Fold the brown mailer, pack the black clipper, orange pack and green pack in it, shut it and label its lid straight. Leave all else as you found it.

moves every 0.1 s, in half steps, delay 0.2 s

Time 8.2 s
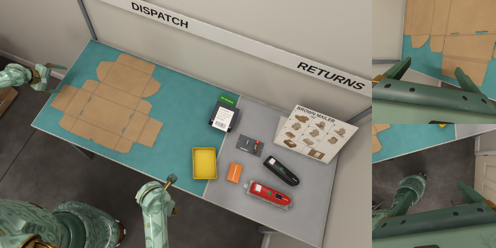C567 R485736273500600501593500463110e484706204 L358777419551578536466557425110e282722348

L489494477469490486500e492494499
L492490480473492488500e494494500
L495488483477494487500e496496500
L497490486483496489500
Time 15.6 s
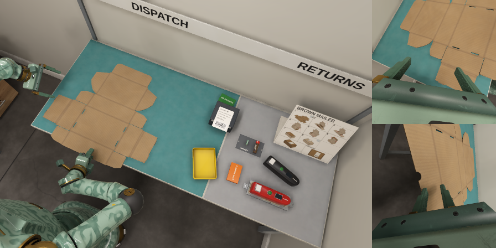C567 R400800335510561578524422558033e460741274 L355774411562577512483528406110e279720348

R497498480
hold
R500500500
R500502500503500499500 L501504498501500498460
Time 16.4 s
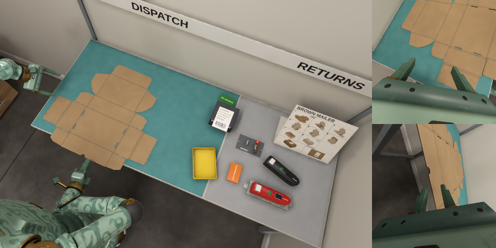C567 R398800325511546588518412544034e459749267 L356776411563577512483529406075e279722347

R499516502535500485500e466530494 L498500499502498501462
R500512506535500485497e464530493
R504510518533500487500e465524498 L500500500500500500500
R507508533530498488497e467516507
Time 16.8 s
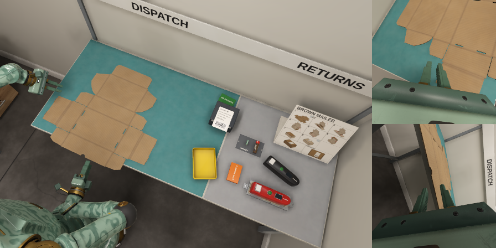C567 R398804325515521597509402520031e452757265 L357782411563577511483528406000e282725347

R509504544518500492500e477504517
R508502548505500498500e487494523
R505498532
R502498511
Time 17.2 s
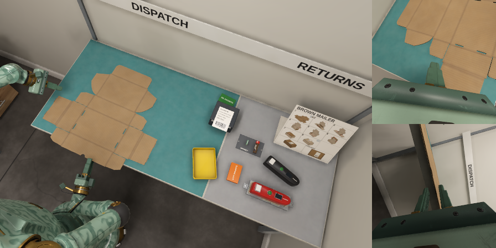C567 R399806332515500599500400499025e445760266 L357783411563577511483528406000e282725347

hold
R500500500500500500476
hold
hold
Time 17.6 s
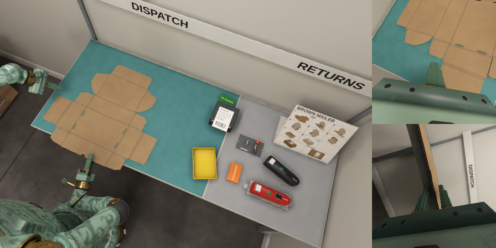C567 R400806336515500599501400500025e445759268 L357783411563577511483528406000e282725347

hold
hold
hold
R496482492
R493460485 L501504498
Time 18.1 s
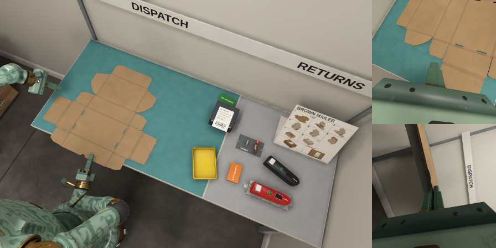C567 R400805336515498599500400498003e445759268 L357783411563577511483528406000e282725347

R489446477500498500500 L507532494
R485448471e520488497 L512564490
R484450468502496501500 L517582489
R485454471 L519578488
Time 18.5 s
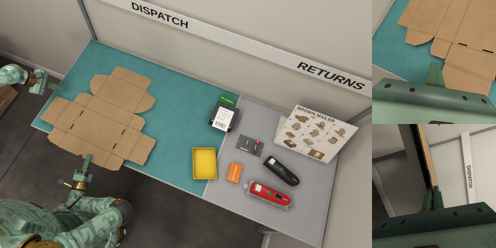C567 R398799333515501599500400501003e449757267 L357785411563577511483528406000e283726347

R490470481 L530556483
R496490492 L539528480e524510498
R499518497 L531498486e509494503
R498538499 L515482493e496486505
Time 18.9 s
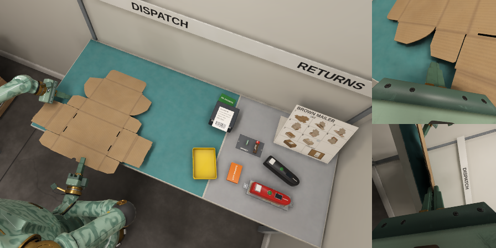C567 R396790328513501599501400501003e452756266 L362801408563577511483528406000e291735344

R498546499 L513472494
R498550499501498498500 L518472492
R500548500 L528474489
R500544500496498500500e483510505 L535478485
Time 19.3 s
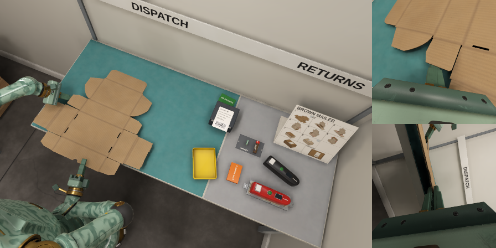C567 R395797327514500599501400500003e449759265 L367799406563577512483528406000e292733345

R499522502483498506500 L543478482
R499498502471498510500 L551478478
R501486503462498516500 L558486477
R501484503462498516500 L560498475
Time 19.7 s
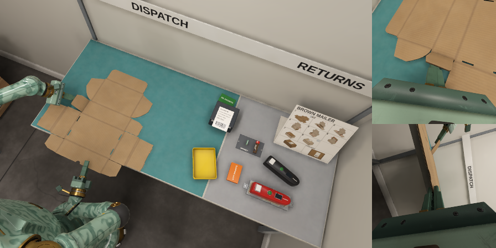C567 R396805328514503599502400503003e446761265 L374794403563577511483528405000e293730347

R500484504464498517500e537456520 L555514478
R500484504464498517500 L551528478
R502484507461498518500 L544540480
R504486508461496518500 L532538482502502501510
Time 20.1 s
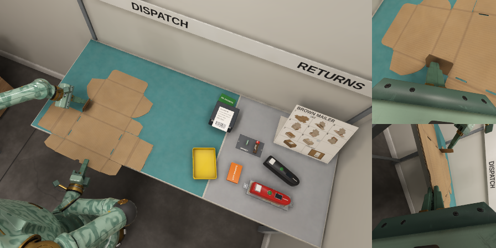C567 R396801328512530595512405528003e454753268 L386794399563577511483528405000e300730347

R503486510461498518500e530446524 L506490477506512507508e497482508
R503486510461498518500e526444527 L479436471507522515507e456442526
R502486511460498515500e523442525 L446418467505522521500
R502488511460498515500e521442523 L424436459497518525519
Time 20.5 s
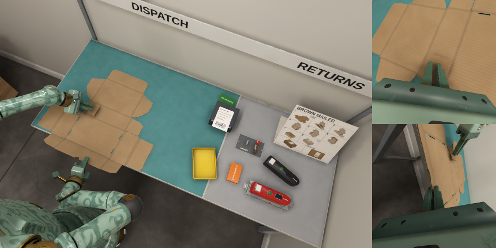C567 R397798330507555584522418552003e460744272 L392798394562578510479529407006e305732346

R504490512462500516500e517442523 L405460456490510526500
R504492512462500516500 L395482455485502524512
R506492513460500515500 L389494455481498523500
R506492513460498515500 L389498455480498525510
